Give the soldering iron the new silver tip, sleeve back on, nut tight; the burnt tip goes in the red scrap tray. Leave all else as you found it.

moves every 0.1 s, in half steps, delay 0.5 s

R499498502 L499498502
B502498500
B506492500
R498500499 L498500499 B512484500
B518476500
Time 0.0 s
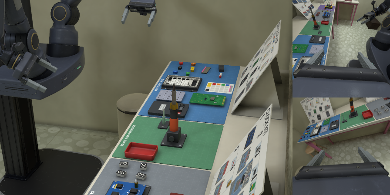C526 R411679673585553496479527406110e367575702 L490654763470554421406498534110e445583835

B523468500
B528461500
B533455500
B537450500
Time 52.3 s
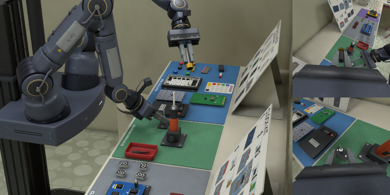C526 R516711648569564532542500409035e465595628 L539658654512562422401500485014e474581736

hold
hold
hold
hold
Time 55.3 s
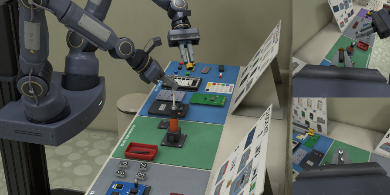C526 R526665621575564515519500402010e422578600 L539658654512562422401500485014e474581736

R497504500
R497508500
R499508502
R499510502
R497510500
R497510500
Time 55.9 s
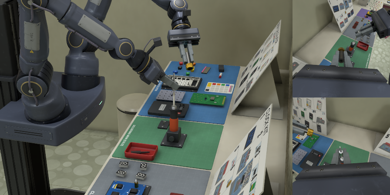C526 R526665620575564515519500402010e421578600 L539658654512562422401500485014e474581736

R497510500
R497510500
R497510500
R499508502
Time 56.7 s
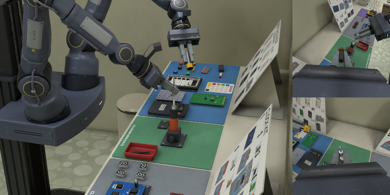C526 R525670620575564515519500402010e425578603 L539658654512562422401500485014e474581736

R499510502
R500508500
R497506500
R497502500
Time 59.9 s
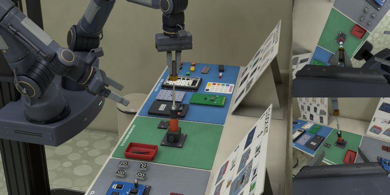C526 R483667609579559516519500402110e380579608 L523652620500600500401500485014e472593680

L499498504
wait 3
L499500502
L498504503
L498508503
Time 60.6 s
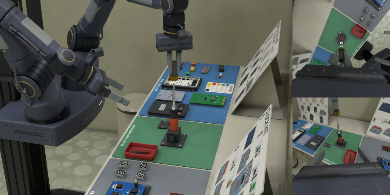C526 R483667610579559516519500402110e380579608 L523652620500600500401500485014e472593680

L498510503
L499510502
L499508502
L499508504
L499510504
L499510502
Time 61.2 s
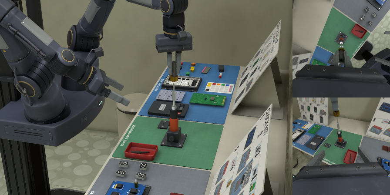C526 R483667610579559516519500402110e380579608 L523653620500600500401500485014e472593680

L499510502
L498510503
L498510503
L499508502
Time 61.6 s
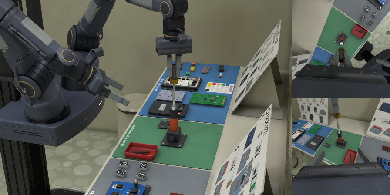C526 R483667610579559516519500402110e380579608 L523656620500600500401500485014e472593680

L499510502
L499510504
L499510504
L499508502
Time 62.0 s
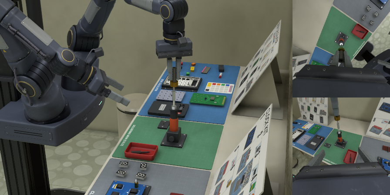C526 R483667610579559516519500402110e380579608 L523658620500600500401500485014e472593680

L499510502
L498510503
L498510503
L499508502
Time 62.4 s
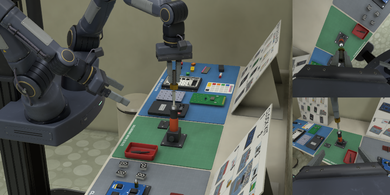C526 R483667610579559516519500402110e380579608 L523661620500600500401500485014e472594679

L499510502
L498510503
L498510503
L498512503
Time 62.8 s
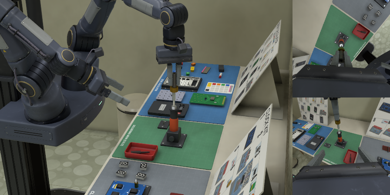C526 R483667610579559516519500402110e380579608 L523663620500600500401500485014e472594679

L499498502
hold
hold
hold
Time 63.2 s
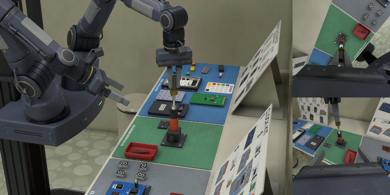C526 R483667610579559516519500402110e380579608 L523665620501600500401501485014e472594679

hold
hold
L499498504
hold
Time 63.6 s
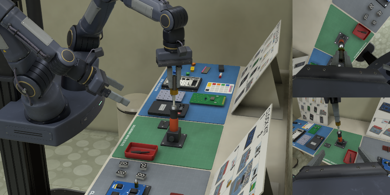C526 R483667610579559516519500402110e380579608 L523665620500600500401500485014e473594679

L499496504
L498500503
L498504503
L498508503
L498514503
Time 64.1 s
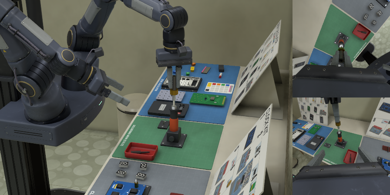C526 R483667610579559516519500402110e380579608 L523665620500600500401500485014e473594679

L499498502500500500500
hold
hold
hold
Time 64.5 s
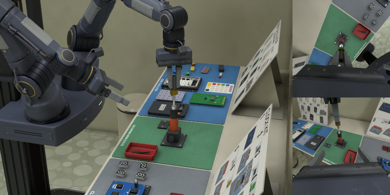C526 R483667610579559516519500402110e380579608 L523665620501600500401501485014e472594679

L498498503
hold
hold
hold
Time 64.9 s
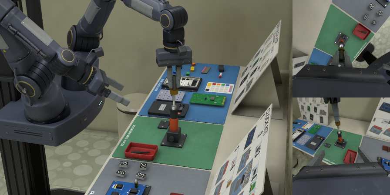C526 R483667610579559516519500402110e380579608 L523665620501600500401501485014e472594679

L496496502
L496500502
L499504502
L500510503
L499514502
L499498502
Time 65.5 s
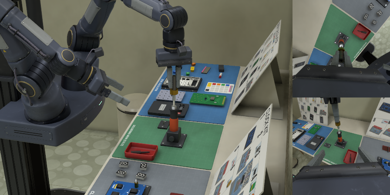C526 R483667610579559516519500402110e380579608 L523665620501600500401501485014e472594679

hold
hold
hold
hold
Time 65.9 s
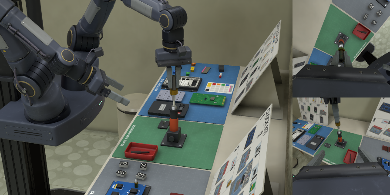C526 R483667610579559516519500402110e380579608 L523665620501600499401501485014e472594679

hold
hold
L500498503
L502496504
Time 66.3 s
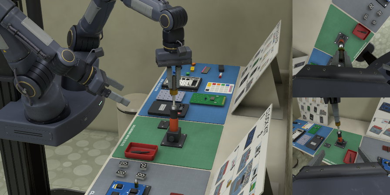C526 R483667610579559516519500402110e380579608 L523665620501600500401501485014e472594679

L502500504
L500504503
L499510502
L499514502502500501500
L499498502500500500500
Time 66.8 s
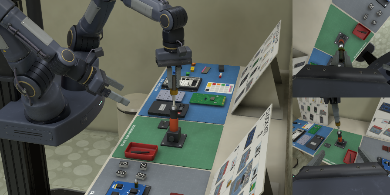C526 R483667610579559516519500402110e380579608 L523665620501600500401501485014e472594679

hold
hold
hold
hold
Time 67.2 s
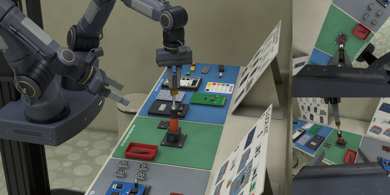C526 R483667610579559516519500402110e380579608 L523665620501600499401501485014e473594679

hold
hold
hold
L498496503502500501500
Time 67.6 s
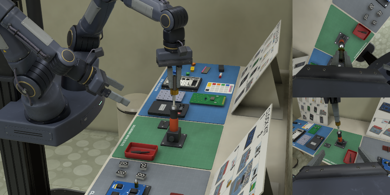C526 R483667610579559516519500402110e380579608 L523665620501600499401501485014e473594679

L497496505
L497502505
L498506503
L498510503
L498514503
L499498502500500500500
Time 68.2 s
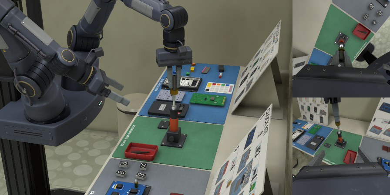C526 R483667610579559516519500402110e380579608 L523665620500600500401500485014e473594679

hold
hold
hold
hold
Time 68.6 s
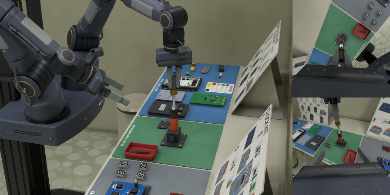C526 R483667610579559516519500402110e380579608 L523665620501600500401501485014e472594679

hold
hold
L498498503
L496496502
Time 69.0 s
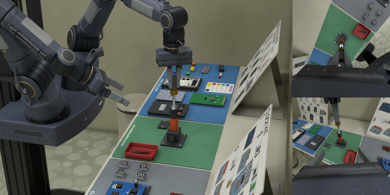C526 R483667610579559516519500402110e380579608 L523665620500600500401500485014e472594679

L497496500
L498500499
L499508502
L499510502
L499514502
L499498502
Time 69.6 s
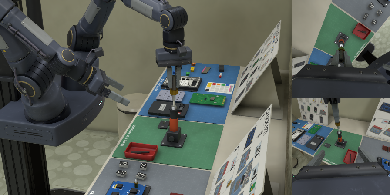C526 R483667610579559516519500402110e380579608 L523665620500600500401500485014e472594679

hold
hold
hold
hold
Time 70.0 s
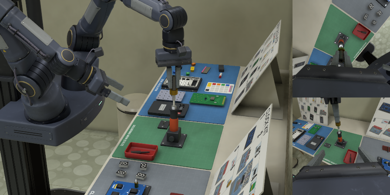C526 R483667610579559516519500402110e380579608 L523665620501600500401501485014e472594679

hold
L499498504
L498496506
L499498509
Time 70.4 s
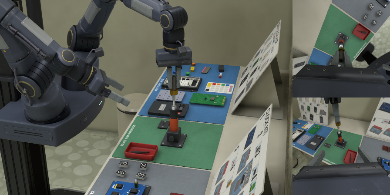C526 R483667610579559516519500402110e380579608 L523665620500600500401500485014e472594679

L498502506
L499506504
L499510502
L499516502
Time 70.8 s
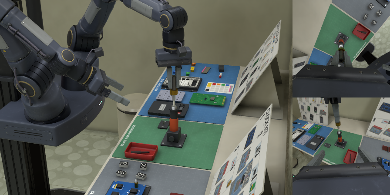C526 R483667610579559516519500402110e380579608 L523665620500600500401500485014e472594679

L499498502
hold
hold
hold
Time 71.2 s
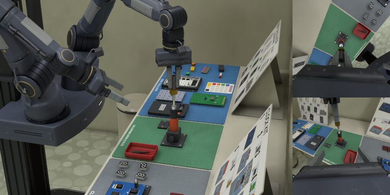C526 R483667610579559516519500402110e380579608 L523665621501600500401501485014e472594679

hold
hold
hold
L499502502
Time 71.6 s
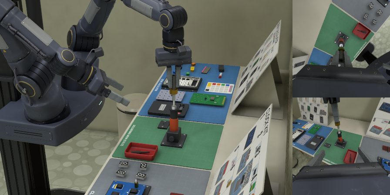C526 R483667610579559516519500402110e380579608 L523665620500600500401500485014e472594679

L499504502
hold
L499506502
hold
L499504502
hold
L496504502
L498504503
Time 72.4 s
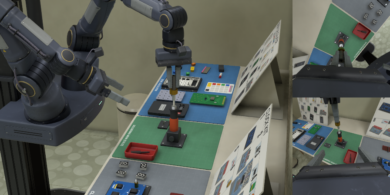C526 R483667610579559516519500402110e380579608 L523665620501600500401501485014e472594679

L499504504
hold
L500502503
hold
L502504501
L500504500
hold
L497504500
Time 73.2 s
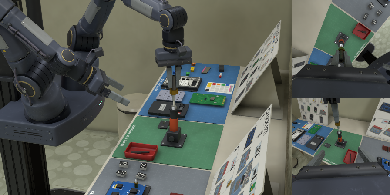C526 R483667610579559516519500402110e380579608 L523665620501600500401500485014e472594679

L494502501
L493504503
hold
L492502504
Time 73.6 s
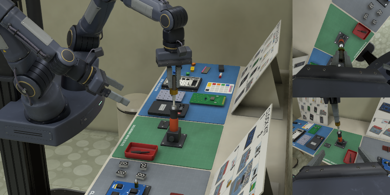C526 R483667610579559516519500402110e380579608 L523665620500600500401500485014e472594679

L491504506
L493504507
hold
L494504508
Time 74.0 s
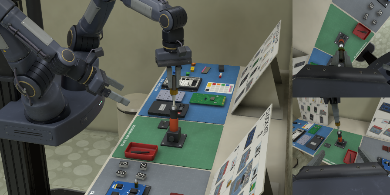C526 R483667610579559516519500402110e380579608 L523665620501600500401501485014e472594679

L496504509
hold
L498504506
L502504504
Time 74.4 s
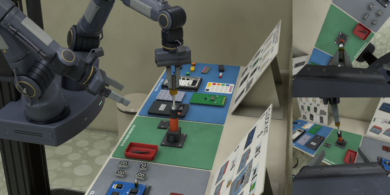C526 R483667610579559516519500402110e380579608 L523665620502600499401502485014e471593680

hold
L503504502
L504504501
L506504499
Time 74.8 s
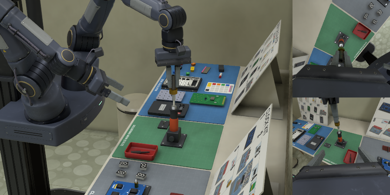C526 R483667610579559516519500402110e380579608 L523665621501600499401501485014e472593680

L504504498
L502504497
L504504498
L500504500
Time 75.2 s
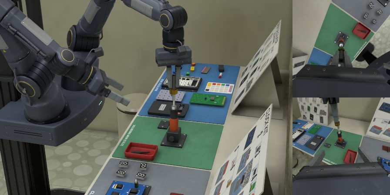C526 R483667610579559516519500402110e380579608 L523665621500600500401500485014e472594679

hold
L500500503
L499500504500500500500
L499502504
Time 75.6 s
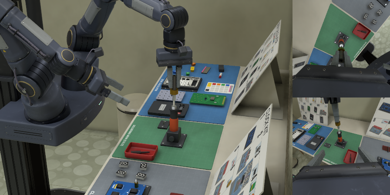C526 R483667610579559516519500402110e380579608 L523665620500600500401500485014e473594679

L499504504500500503500
L498504503
L498504503
L498504503
